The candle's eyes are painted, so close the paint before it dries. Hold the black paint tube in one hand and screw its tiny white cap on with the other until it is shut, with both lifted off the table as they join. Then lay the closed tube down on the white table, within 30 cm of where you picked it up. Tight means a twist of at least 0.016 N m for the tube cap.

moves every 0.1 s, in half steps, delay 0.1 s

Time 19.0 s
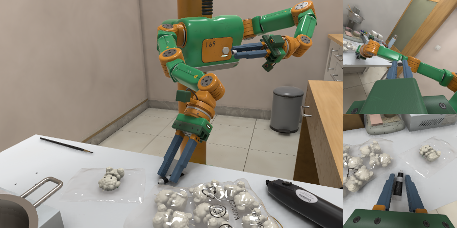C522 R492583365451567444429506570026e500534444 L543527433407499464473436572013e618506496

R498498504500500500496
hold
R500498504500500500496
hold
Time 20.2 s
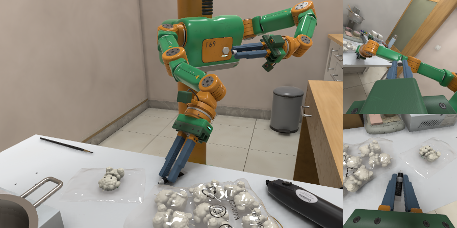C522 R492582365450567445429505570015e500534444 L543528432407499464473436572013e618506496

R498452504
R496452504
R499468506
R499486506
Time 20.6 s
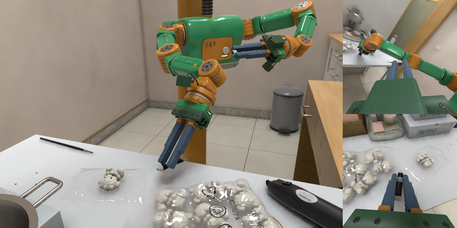C522 R492574365451567445429505570015e497531443 L543527433407499464473436572013e618506496

hold
hold
R495492492494492505500 L496502498503502490500
R490482479489484509500 L491508493506502479500
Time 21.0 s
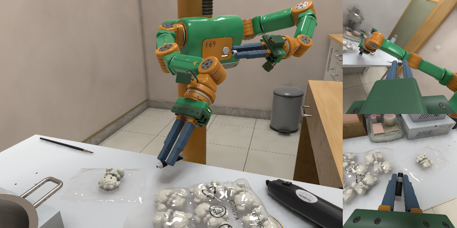C522 R492573365450567445428505570015e496531443 L543528432407500464473436572013e618506496

R485474469485476512500 L485512491509504471500
R482470464483472512500 L483514490511504467500
R482468462481470514500 L485514487513504465500
R484468463481468514500 L487514487513504465500
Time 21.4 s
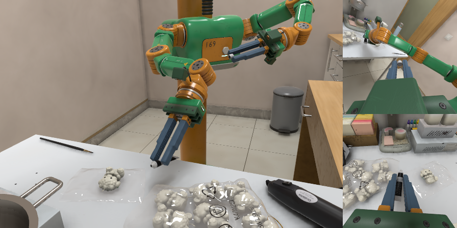C522 R488568357456556430417505555015e489532443 L540530430408522468461438568013e612498494

R487468467481468516500 L487514487513504465500
R491470471481470516500 L489514489513502465500
R498470480483470516500 L489512491511502469500
R505472489483470514500 L491508493512500475500
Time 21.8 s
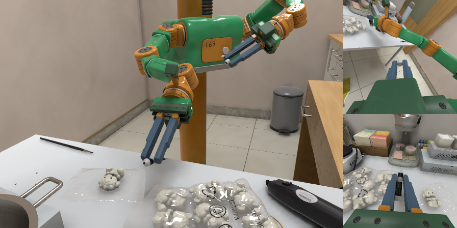C522 R486561349469541415406501535015e480532445 L537533427416548474447443563013e599489491

R510474495481470514500 L496504496523488490500
R512474497481470514500 L500502500539474504500
R512474499483470514500 L502500502552462513500
R512474503483470514500 L502500504558456516500
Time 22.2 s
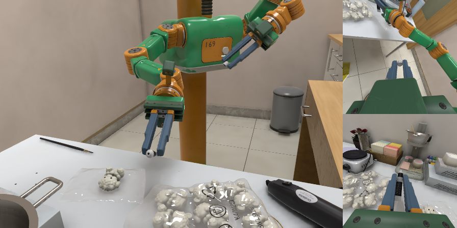C522 R487556347485527405401494514015e472532448 L536534425421557477439434543013e591487489

R515474511481470514500 L500500504562454518500
R520476520481470514500 L500500504564454518500
R525478530481470516500 L500500504564454518500
R528478535483470516500 L500500504564452518500
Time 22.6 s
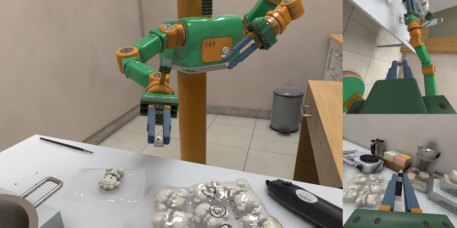C522 R491551350504514401401484494015e464532452 L536534425421557476444418488013e590487489

R530476537483468514500 L500500502564452518500
R530478539481468514500 L502498502564454518500
R528480543481470514500e476496522 L502500504564454518500
R531480547481470514500 L500500504564452518500
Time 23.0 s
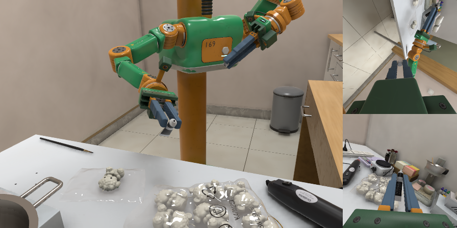C522 R497546357526503403408471475015e457532458 L536534425421557477468430436013e590487489

R532482557481470514500 L500500504564452518500
R533486567483470514500 L500500504564454518500
R535486573483470514500 L502498502564454518500
R538486575481470514500 L502498502564452518500
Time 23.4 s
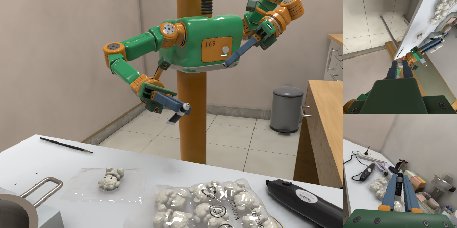C522 R503544369546496411419458460015e451530464 L536534426421557477503466406013e590487489

R538486577481468514500 L502500502564452518500
R538488579481466514500 L500500504564452518500
R535492585481468514500 L500500504564454518500
R533496589481468512500 L500498502564454516500
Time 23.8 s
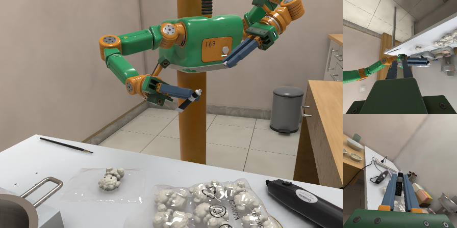C522 R510542385565491425434443450015e447525469 L536534426421557476538514409013e590487489

R531498593481468512500 L500500502564454516500
R530502598481468512500 L502500502564452518500
R528502598481468512500 L502500504564452518500
R529500594481468512500 L502498504562454516500
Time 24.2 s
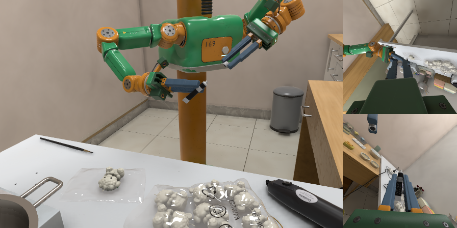C522 R516543405581490442452431446015e444519473 L536534425421557477559558443013e590487489

R531498585485472512500 L500498502556460515500
R533492573487478509500 L500500502546466514500
R533484551490486505500 L500500504527480507500
R533480531494492503500
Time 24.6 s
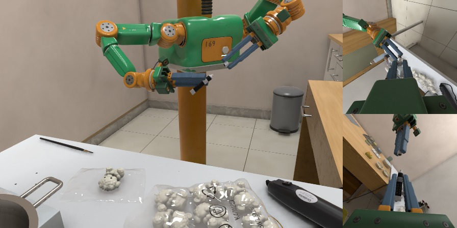C522 R523542422590492458468422446015e443513476 L536534426421557477561578486013e590487489

R522484516498496500500
hold
hold
hold
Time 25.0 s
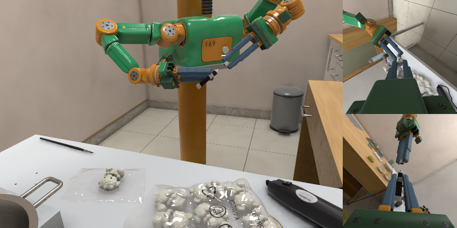C522 R526540424591492460469421446015e443513476 L536534426421557477561578487013e590487489

L502500502
hold
R502498500
hold
R502500500
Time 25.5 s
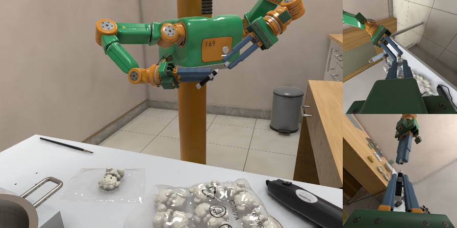C522 R526540423591492460469422446015e443513476 L536534425421557477561578487013e590487489

hold
hold
L490504501500498500500
L482510498
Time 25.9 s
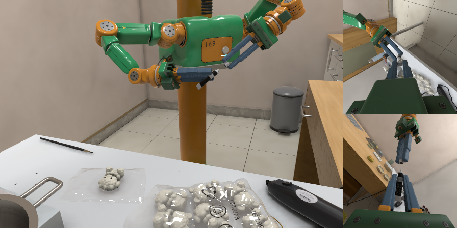C522 R526540423591492460469422446015e443513476 L536534425421557477561578487013e589487488

L480510496
L485508495498498500500
L492506499
hold
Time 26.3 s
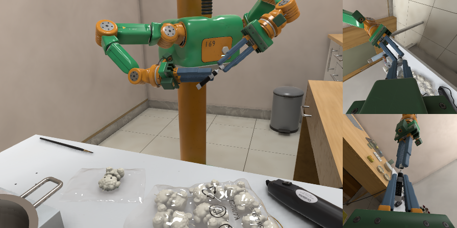C522 R526540423591492459469422446015e443513476 L532536424422557476561578487013e588488487

hold
hold
L500500504
L498500504
L496502502
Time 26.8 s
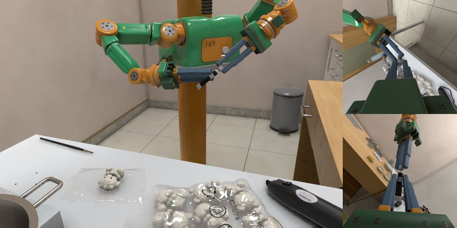C522 R526540423591492460469422446015e443513476 L532536424422557475561578487013e588488487

L496502500
L496502500
L498502502496504498500
L498500502475518494500
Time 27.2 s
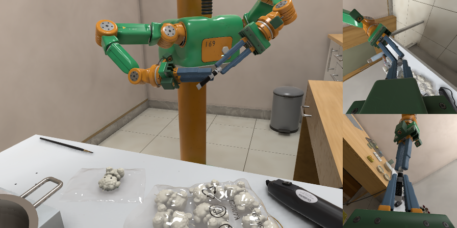C522 R526540423591492459469422446015e443513476 L531537424422557476561578486013e587489487

L500500504450536487500
L500500504432550481500
L498500502419558478500
L498500502415560478500
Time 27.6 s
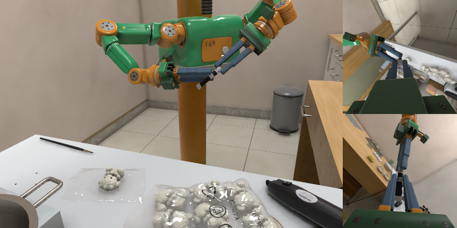C522 R526540423591492459469422446015e443513476 L531537424422557476560557443013e588489487

L500500504415562476500
L500500504413564477500
L500500502413564477500e506510495
L498500502415562476500
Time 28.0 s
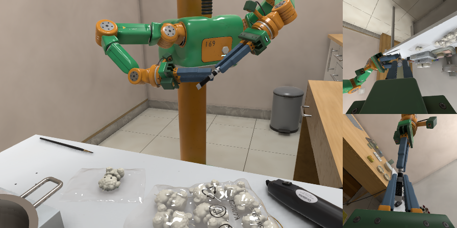C522 R526540423591492459469422446015e443513476 L531537424422557475529498404013e592491486

L498500504415562476500e500504498
L498500504415562478500e498502498
L500500504413564477500
L500500504413564477500e496504496
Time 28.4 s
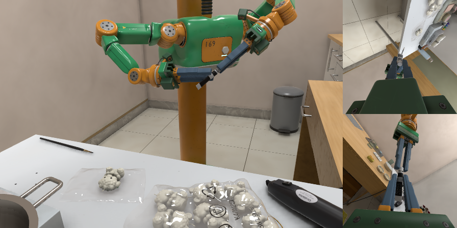C522 R525540423591492459469422446015e443513476 L531537424422557475482440422013e592491486

L500500502415562476500
L498498502415562476500e496502498
L498498502413562477500e496500498
L500500504413562477500e494498499
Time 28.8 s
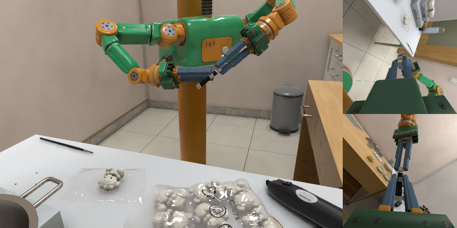C522 R526540423591492459469422446015e443513476 L531537424421557475445418486013e593492486

L500500504413562477500
L500500502413562475500e498502498
L500500502413562475500e496502496
L498500502413564477500e494502499
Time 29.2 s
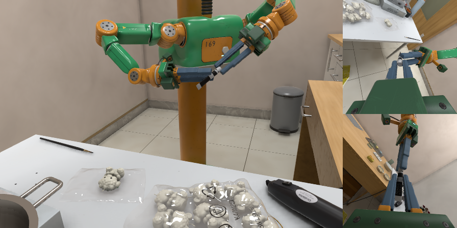C522 R526540423591492459469422446015e443513476 L531537424422557475441444559013e593492486

L498498504413564477500
L500498504413562477500e498502498
L500500504413562477500
L500500502413562477500e496500498
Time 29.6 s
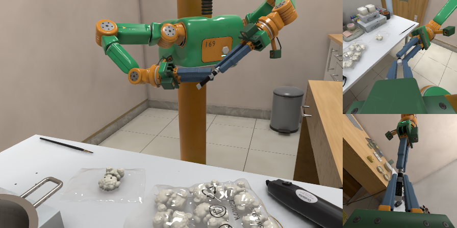C522 R526540423591492459469422446015e443513476 L531537424422557475473504596013e592492486

L500500502415562476500
L500500504413562477500e496500498
L500500504415562476500
L500498504424556479500
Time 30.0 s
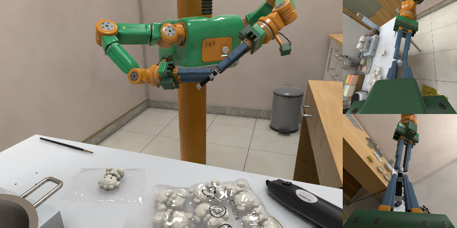C522 R526540423591492460469422446015e443513476 L531537424422557475526566570013e592492486

L500498502438546484500
L500500502463526490500
hold
hold
